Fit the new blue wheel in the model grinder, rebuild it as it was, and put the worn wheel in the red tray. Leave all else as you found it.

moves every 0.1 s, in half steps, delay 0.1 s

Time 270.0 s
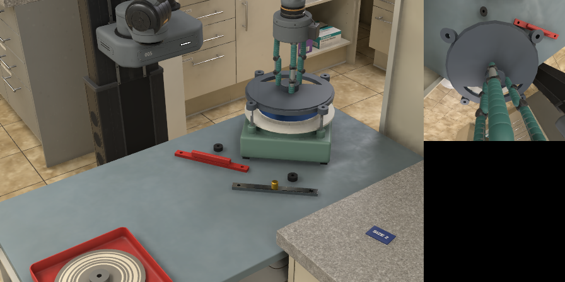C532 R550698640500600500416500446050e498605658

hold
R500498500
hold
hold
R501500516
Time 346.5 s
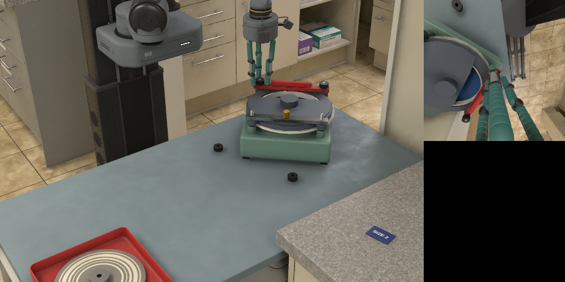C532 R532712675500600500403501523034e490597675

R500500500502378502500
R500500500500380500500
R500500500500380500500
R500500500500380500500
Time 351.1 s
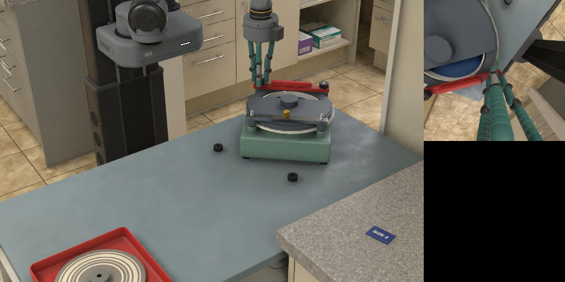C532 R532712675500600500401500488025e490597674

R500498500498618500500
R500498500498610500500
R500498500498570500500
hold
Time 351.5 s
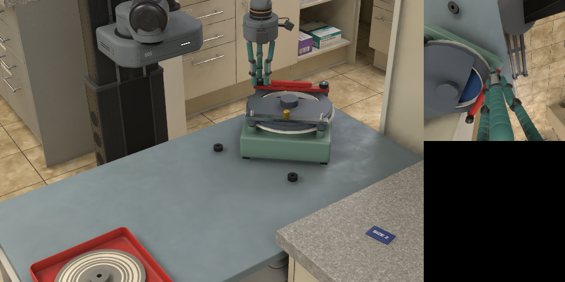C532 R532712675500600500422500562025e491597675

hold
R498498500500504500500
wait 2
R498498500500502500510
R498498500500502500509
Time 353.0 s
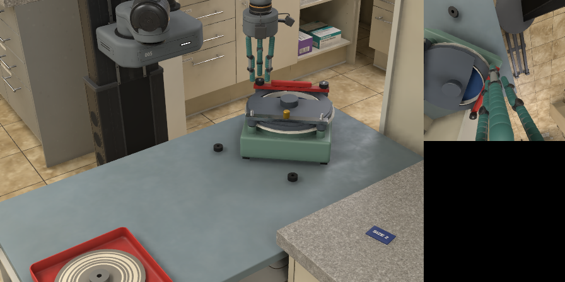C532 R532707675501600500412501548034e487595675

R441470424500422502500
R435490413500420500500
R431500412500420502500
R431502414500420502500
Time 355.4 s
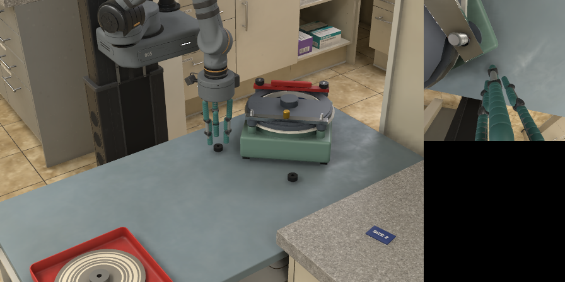C532 R500738634500600500513500401037e480610646

R502532502
R500528500
R498520500
R500510500
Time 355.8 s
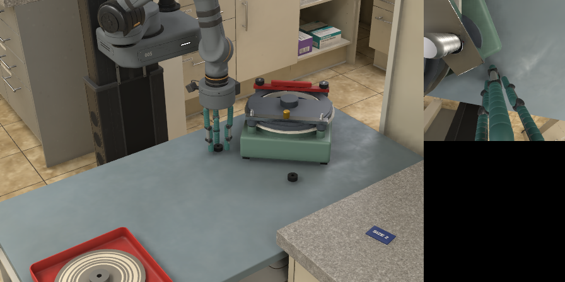C532 R500744634500600500514500401037e483615644

R500504500
hold
hold
R500500500500500500485
hold
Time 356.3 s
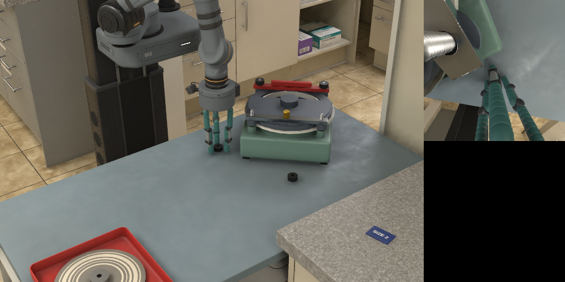C532 R500745634500600500514500401037e484615644

hold
hold
hold
hold
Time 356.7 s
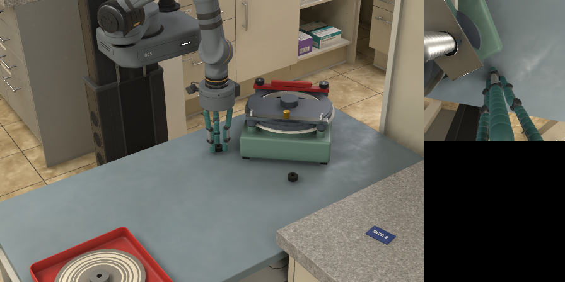C532 R500745634500600500514500401026e484615644

R500500500500500500495
hold
hold
hold
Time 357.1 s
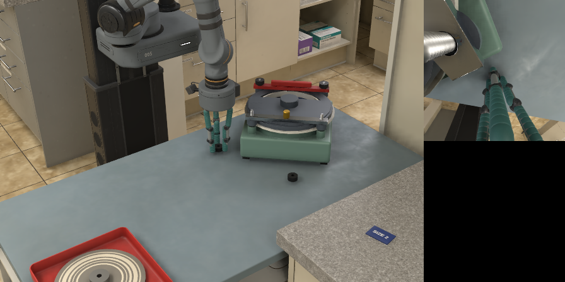C532 R500745634500600500514500401025e484615644

hold
R500476500500470500500
R502450500500438500500
R504424499500426500500
R508406498500426500500
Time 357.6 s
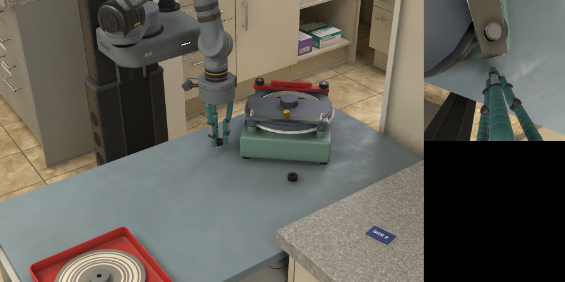C532 R500738634500600500541499409025e481611645

R510396498502426502500
R509394496500424502500
R517396494500424502500
R529402492500426502500
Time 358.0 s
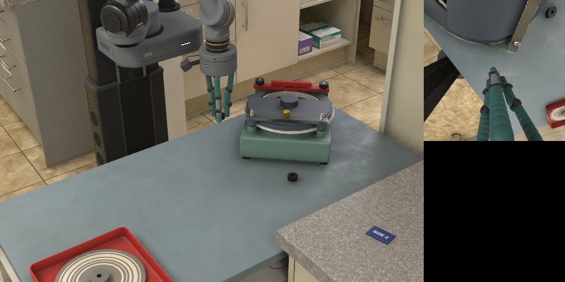C532 R503712634501600500587499451025e467596654

R554416485500426502500
R573432479500426500500
R581450477500424500500
R576466480500428500500
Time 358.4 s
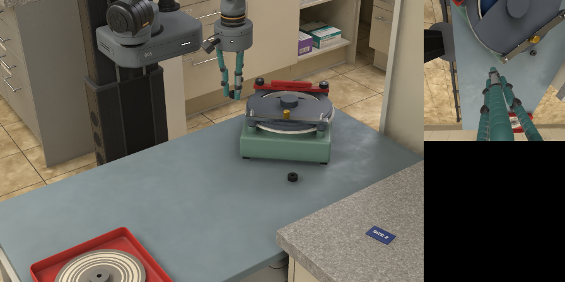C532 R514698630500600500600500497025e468595656

R554492487500448500500
R531512492500468500500
R513512495500484498500
hold
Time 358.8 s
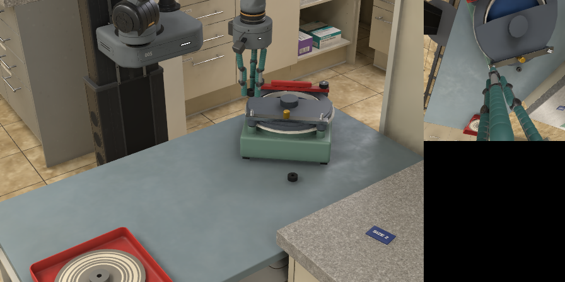C532 R524697628500600500595500532025e478598653

hold
hold
hold
R500520500
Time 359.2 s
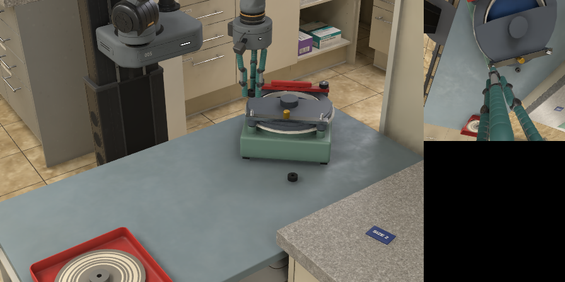C532 R524697628500600500595500532025e477598653

R500538500
R500548500
R500544500
R498530502
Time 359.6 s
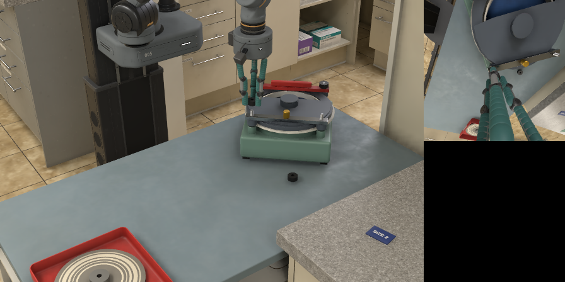C532 R524705628500600500595500532025e480600652

R500516500
R500510500
R500508500
R500504500
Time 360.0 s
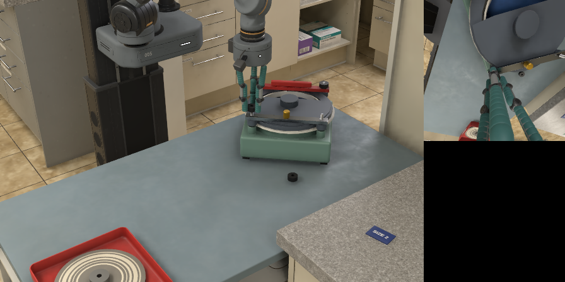C532 R524709628500600500595500532025e481602651

R500502500
hold
hold
R500506500
R500512500
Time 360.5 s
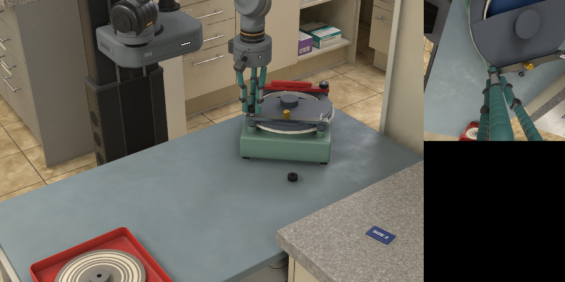C532 R524710628500600500595500532025e482602651

R500514500
R500510500500508500500
R500504502500550500500
R500504502500596500500
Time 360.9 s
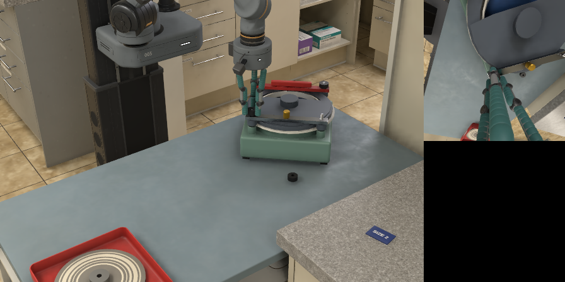C532 R524711628500600500597500525025e482603650

R500504502500618500500e498504498
R500504502500622502500
R500504502500622500500
R500504502498622502500
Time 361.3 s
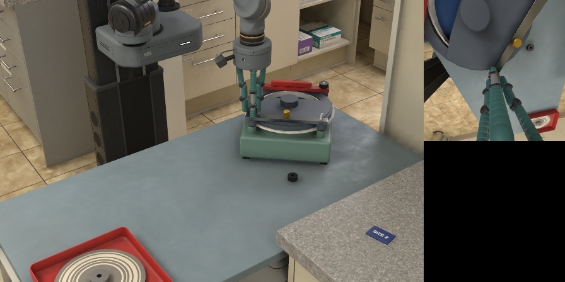C532 R524711628501600500576499435025e482603650

R500504502500622502500
R500504502500622500500
R500504502500622500500
R500502502500622500500
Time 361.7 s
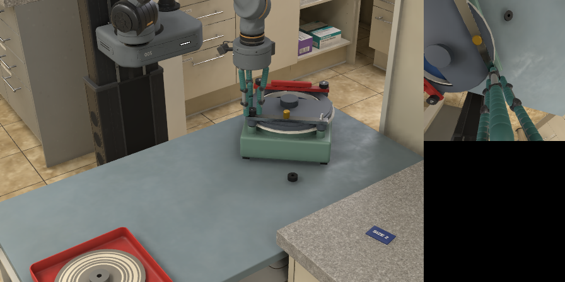C532 R524711628500600500508500400025e482602650

R502502502500622500500
R502502502500622500500
R502502500500622500500
R502502500500622500500
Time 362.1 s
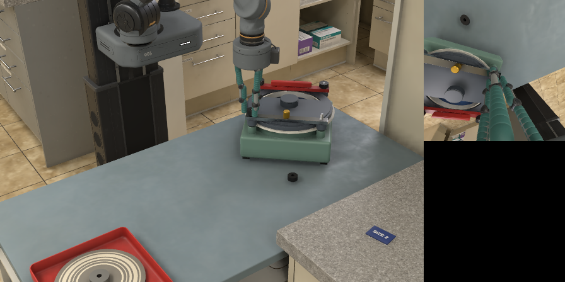C532 R524711628500600500420500440025e483601651

R502502500500620502500e500502500
R500502500500620502500
R500502500498622500500
R500502500498622500500
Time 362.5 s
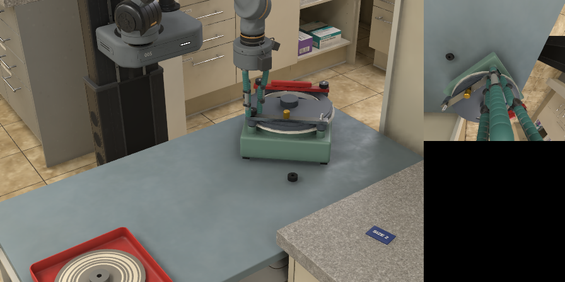C532 R524711628500600500403500525025e484601651

R500500500500620500500
R500500500500620500500
R500500500500622502500
R500500500500614502510
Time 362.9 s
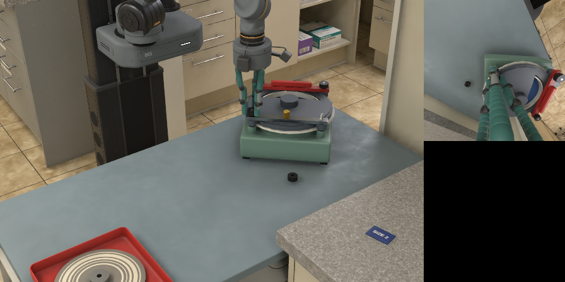C532 R524711628500600500459500591025e485600651

R500500500500572502508
hold
R498500500498504500500
R500500500498492500500
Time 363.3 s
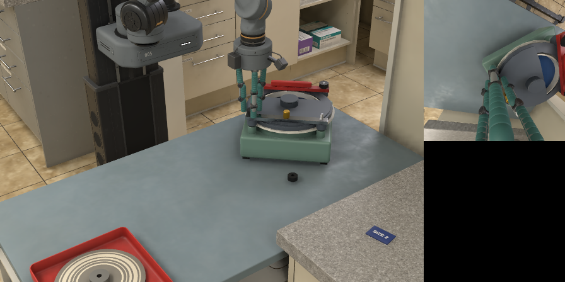C532 R524711628500600500490500600034e485600651

R500500500500450500500
R500500500502404500500
R500500500502382500500
R500500500500380500500
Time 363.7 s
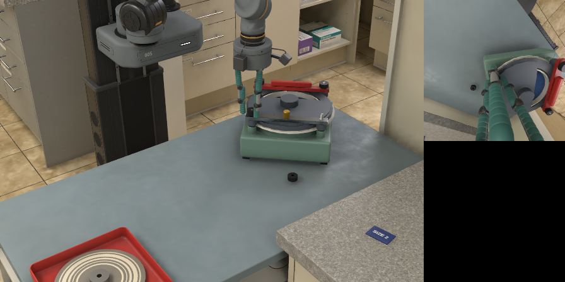C532 R524711628500600500446500584034e485600651

R500500500500380500500e491508496
R500500500502378500500
R498500498502378500500
R500500500502380498500
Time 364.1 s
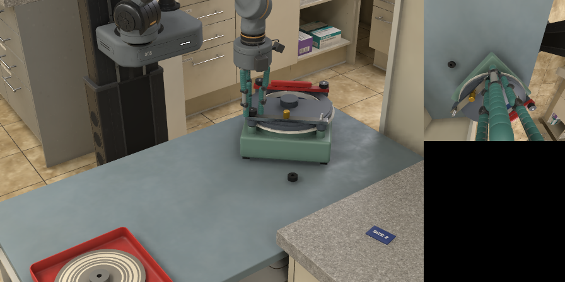C532 R524711628500600500401500511034e484601651

R502500500502380500500
R500500500500380500500
R500502500500378500500
R500500500502378500500
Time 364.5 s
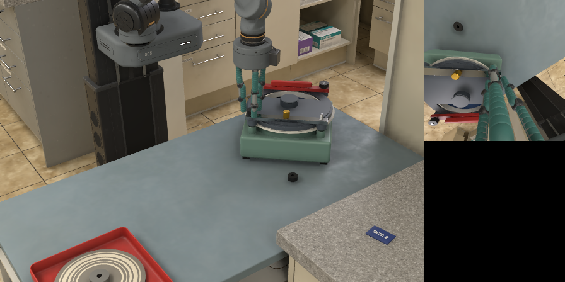C532 R524712628500600499438500422034e483602651

R500500500502380500500
R500500500500380500500
R500500500500380500500
R500500500502380500500
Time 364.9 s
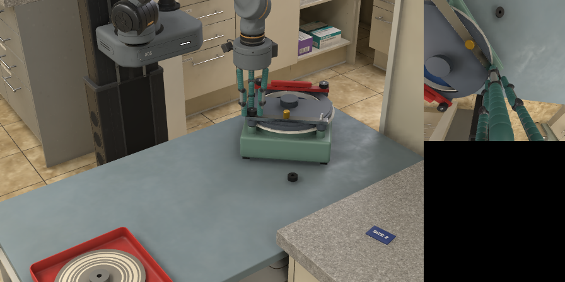C532 R524711628500600500512500401034e483602651

R500500500502378500500
R500500500500378500500
R500500500500380500500
R500500500500380500500
